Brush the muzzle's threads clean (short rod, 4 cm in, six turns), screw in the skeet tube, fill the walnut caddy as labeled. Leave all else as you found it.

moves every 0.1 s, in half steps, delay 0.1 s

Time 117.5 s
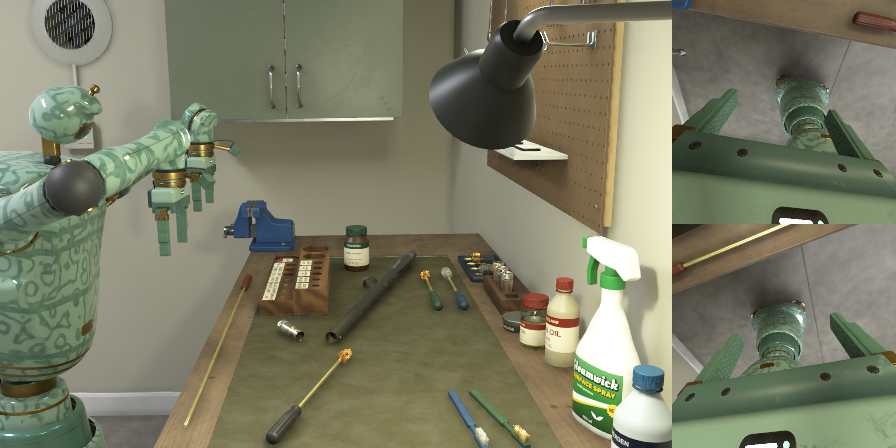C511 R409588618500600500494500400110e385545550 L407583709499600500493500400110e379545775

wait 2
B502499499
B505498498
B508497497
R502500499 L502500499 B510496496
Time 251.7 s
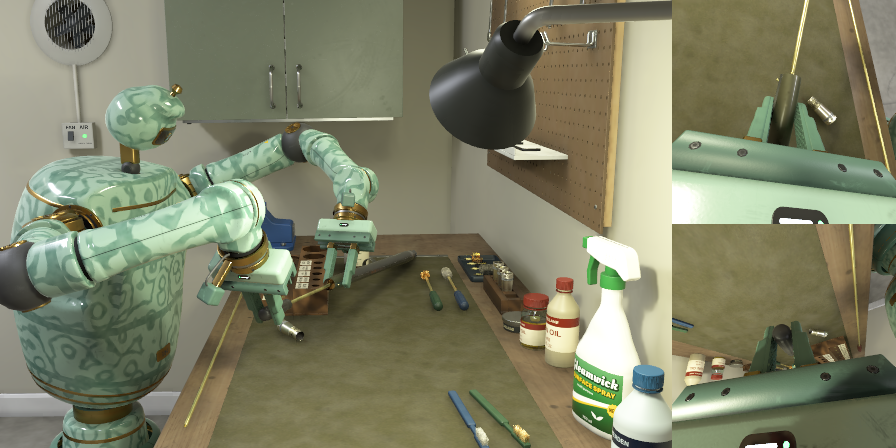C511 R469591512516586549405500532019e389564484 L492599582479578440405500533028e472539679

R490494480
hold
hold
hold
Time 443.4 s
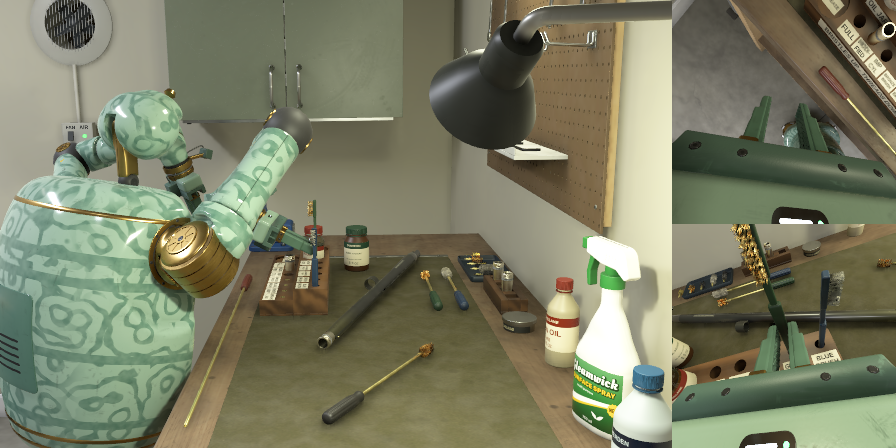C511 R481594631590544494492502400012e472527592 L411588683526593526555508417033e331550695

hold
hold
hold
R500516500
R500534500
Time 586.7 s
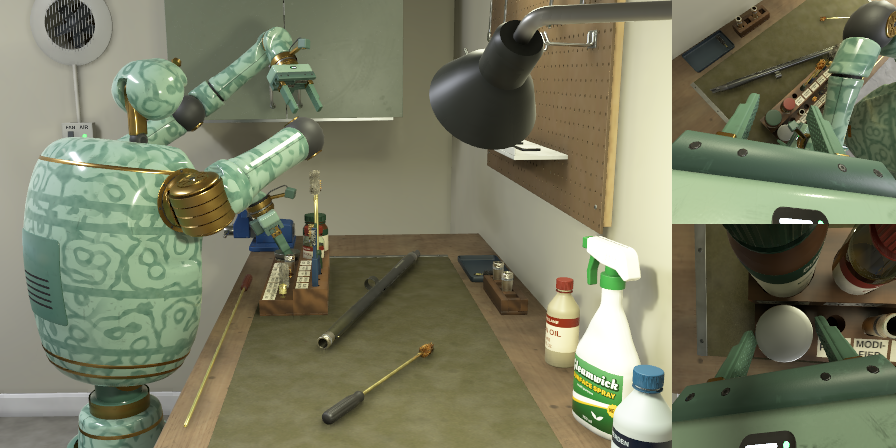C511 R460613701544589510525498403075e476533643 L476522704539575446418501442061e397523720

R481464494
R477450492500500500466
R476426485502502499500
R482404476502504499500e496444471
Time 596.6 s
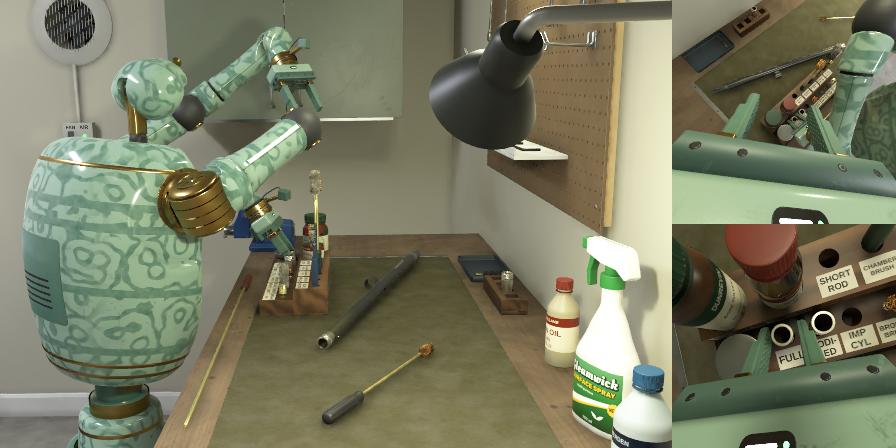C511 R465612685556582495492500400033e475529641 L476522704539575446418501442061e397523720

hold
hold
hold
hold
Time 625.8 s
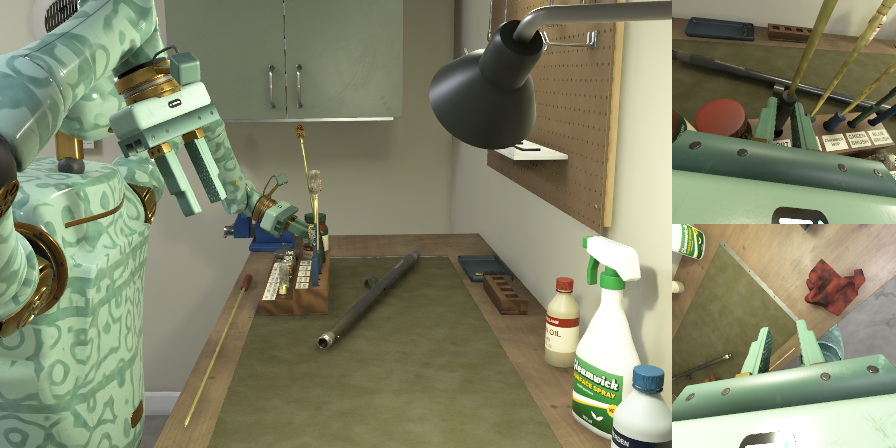C511 R459537454537593500447521418033e422518391 L483595666588541478474503403019e416515637

hold
L497510502
L495502504
L494500505
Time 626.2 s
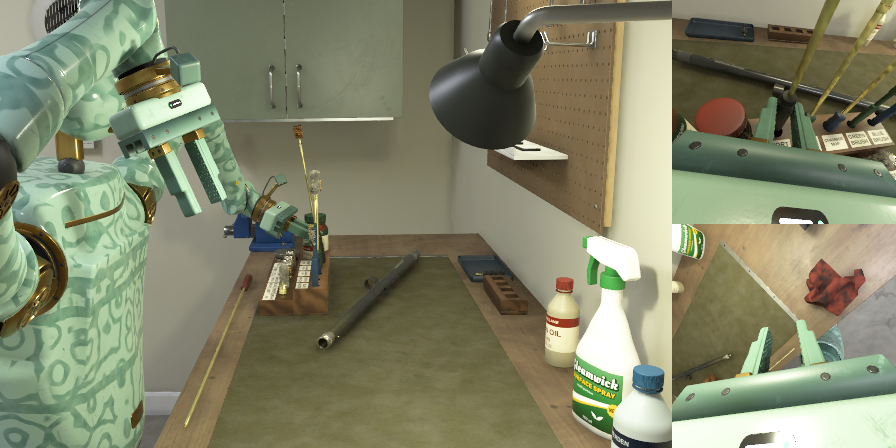C511 R459537454537593500447521418033e422518391 L483595666588542477474502403019e416515637

L491500504
L491504502
L497508500
L500512500
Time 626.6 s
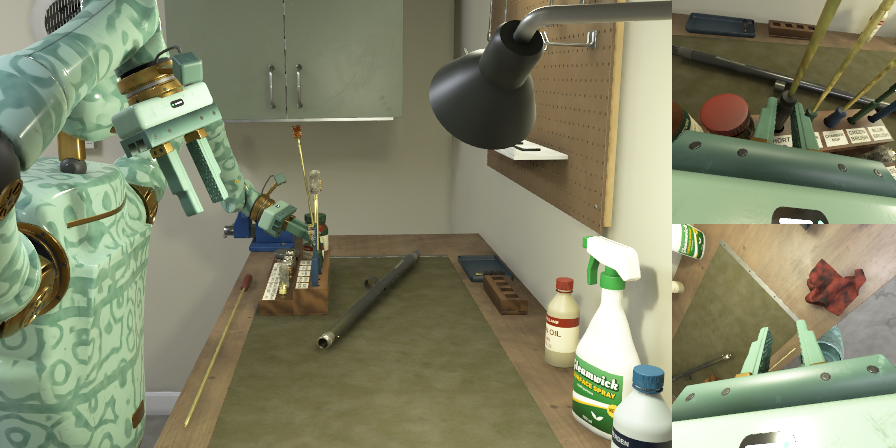C511 R459537455537593500447521418033e422518391 L482596666587543478474502403019e416515637

L500510500
L502506499
hold
hold
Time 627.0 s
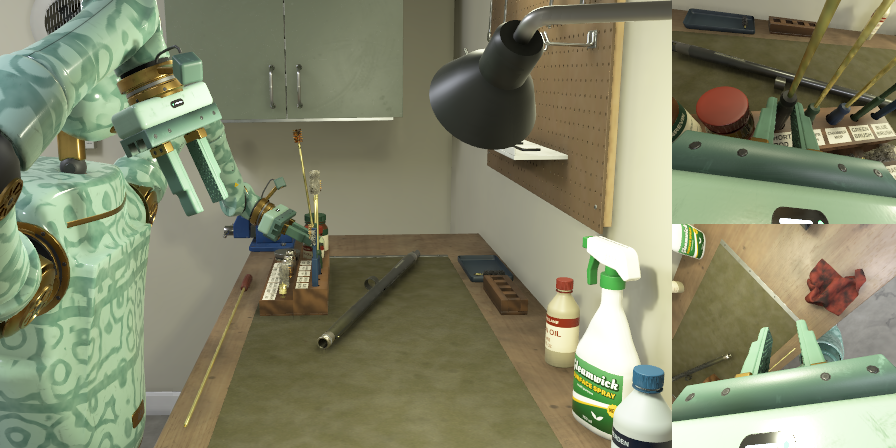C511 R459537455537593500447521418033e422518391 L482598666587544478474502403019e416516638

hold
hold
L500514500
L500530500
L501538502
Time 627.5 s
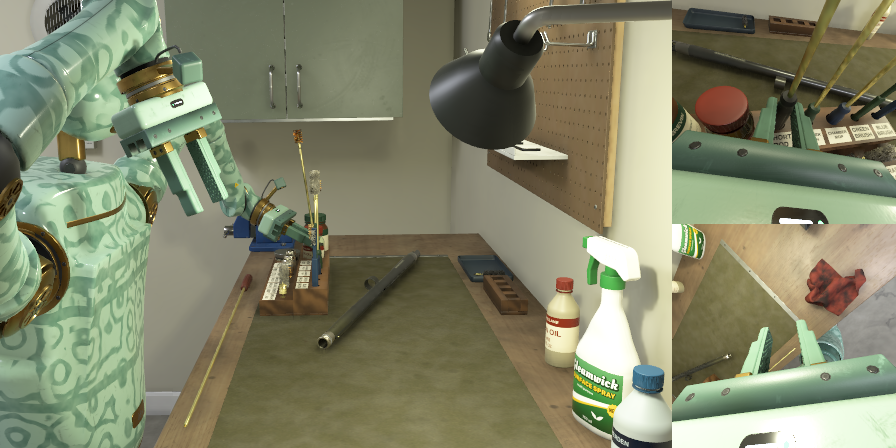C511 R459537454537593500447521418033e422518391 L482601666587543477474502403019e416518639

L501534502
L498532501
L497524500
L494514499
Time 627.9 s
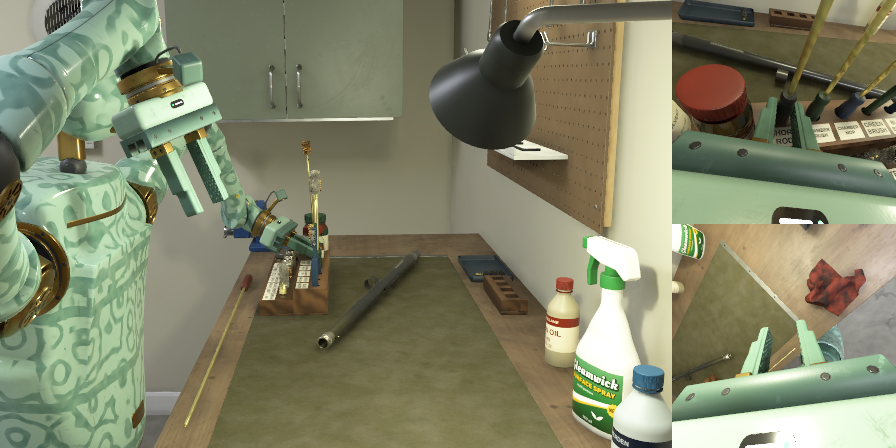C511 R459537454537593500447521418033e422518391 L483606666588543478474502403019e415523642

L494506499501500502512
hold
hold
hold
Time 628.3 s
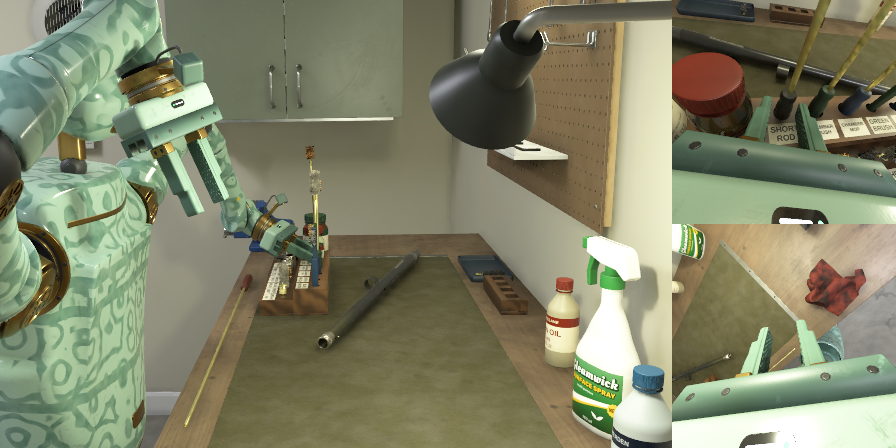C511 R459537455537593500447521418033e422518391 L482607666587544478474502403031e415523642

hold
hold
hold
hold
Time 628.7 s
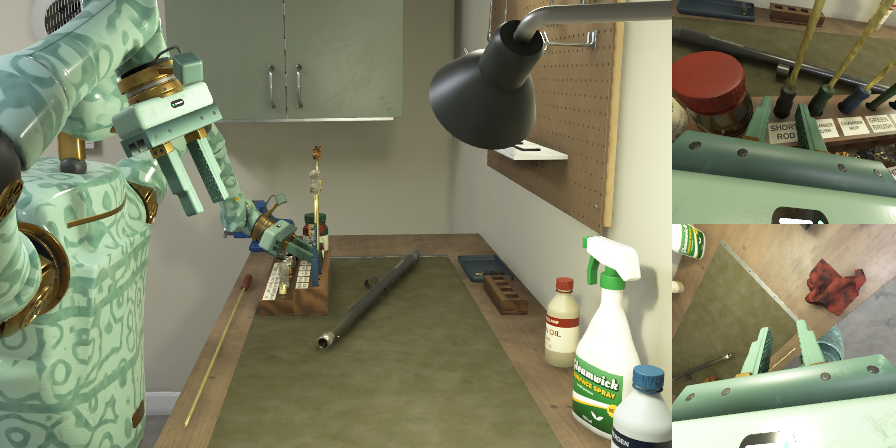C511 R459537455537593500447521418033e422518391 L482607666587544478474502403031e415523642

hold
L491496502e503498498
L481490504e499492496
L469484508e492490496
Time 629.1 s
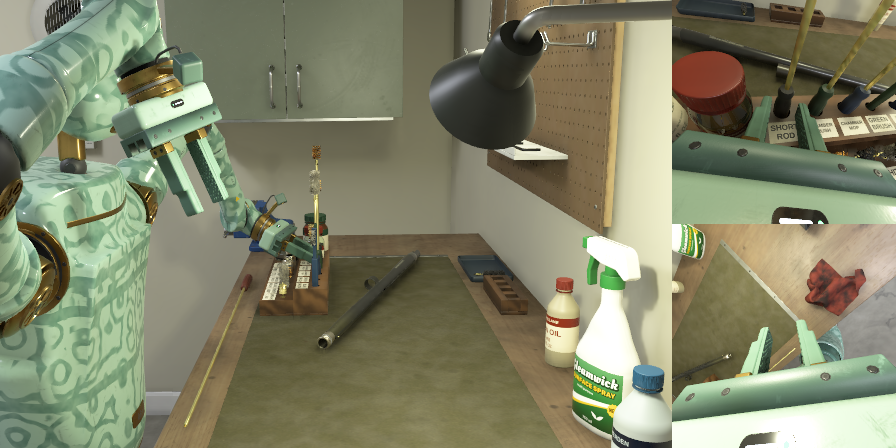C511 R459537455537593500447521418033e422518391 L480607667587544478474502403031e415522641

L458478511e486486495
L438470516e481480494
L420462520e472476493
L406464517e465478493
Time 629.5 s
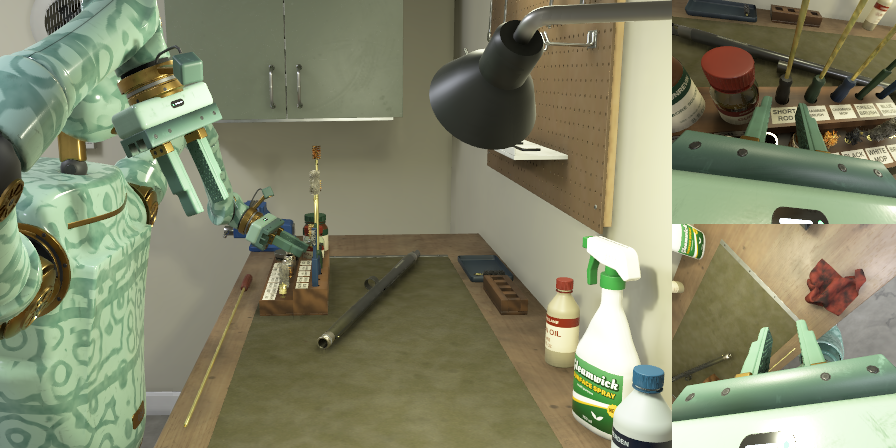C511 R459537455537593500447521418033e422518391 L467600670587544478474502403031e411517640

L397470512e459482495
L393476507e458486497
L390482502e456492501
L390486497
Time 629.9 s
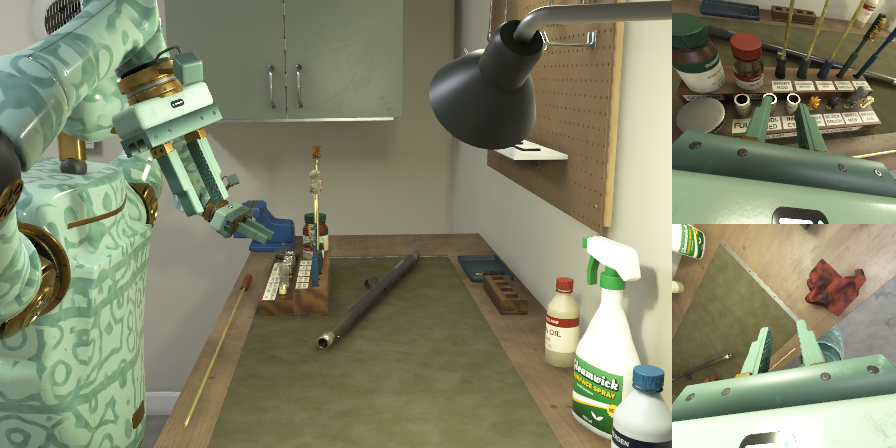C511 R459537455537593500447521418033e422518391 L447595672587544478475503403031e402514638

L392490495
L405494496
L425496496
L458498497
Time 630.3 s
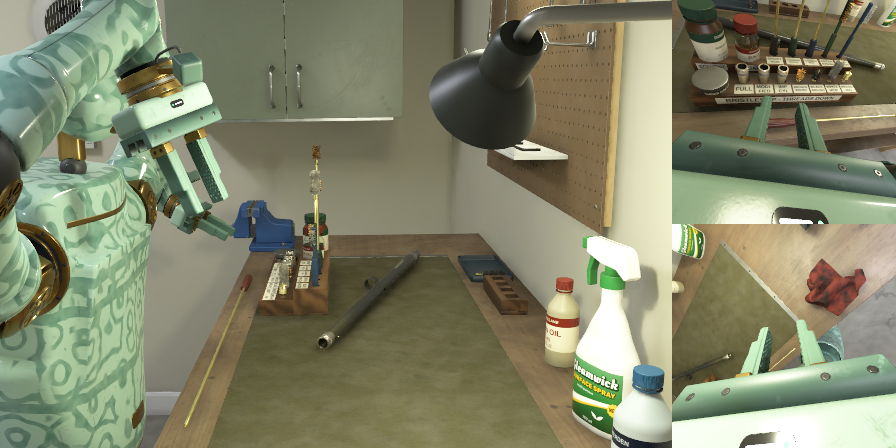C511 R459537455537593500447521418033e422518391 L426593671587544478475503403031e393513638

hold
hold
L500500500
hold
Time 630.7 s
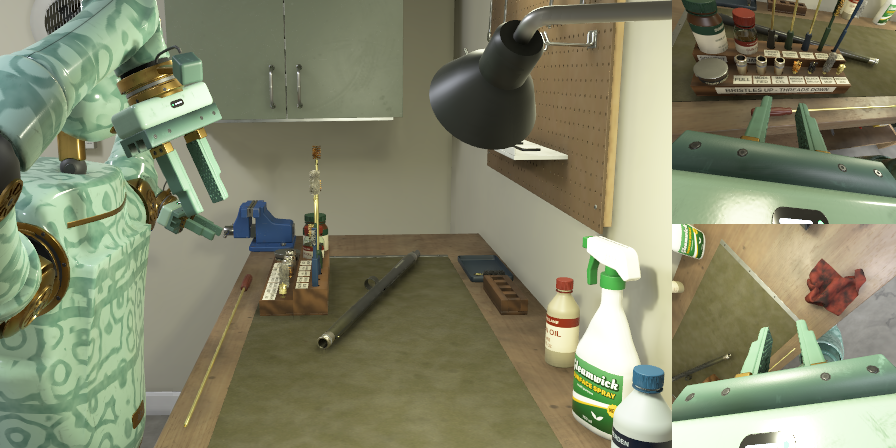C511 R459537455537593500447521418033e422518391 L423593670587544478474503403031e392514638

hold
hold
hold
hold
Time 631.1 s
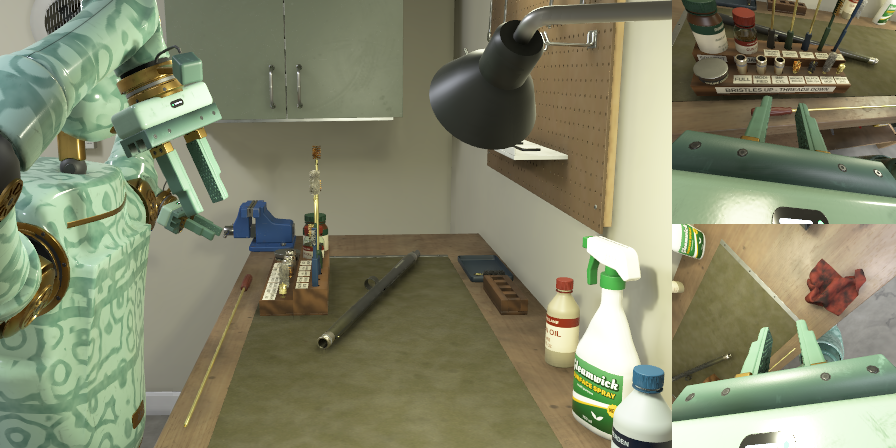C511 R459537455537593500447521418033e422518391 L423593670587544478474503403031e392514638

hold
hold
hold
hold
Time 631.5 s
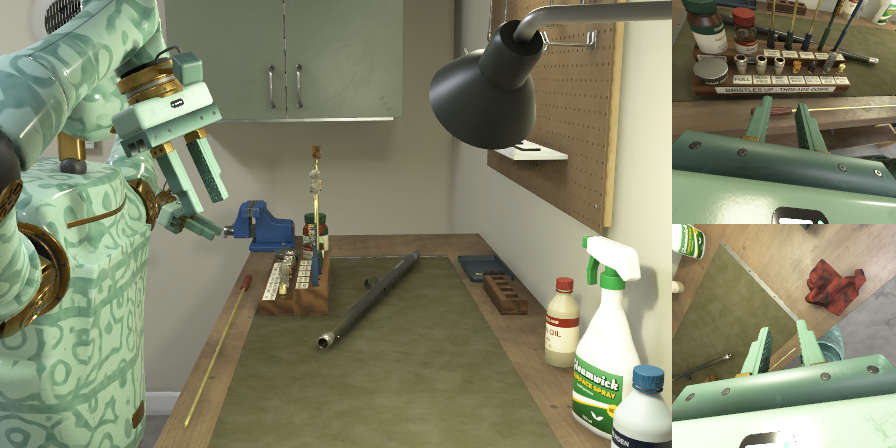C511 R459537455537593500447521418033e422518391 L423593670587544478474503403031e392514638

done
